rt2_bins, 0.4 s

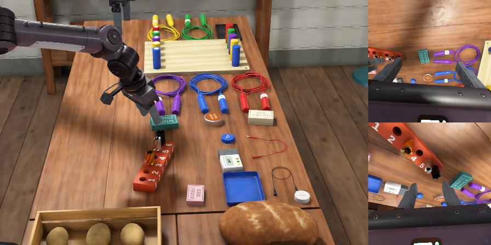R 655 68 954, 25 29 -92, -73 69 2, 50. L 541 293 1137, 0 0 -100, 0 100 0, 110. Camera 924 -1314 1774, -11 85 -52, 99 12 -1

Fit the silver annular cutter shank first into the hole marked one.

0 133 135 107 131 122 142 140 128 128 128 128 128 128 0
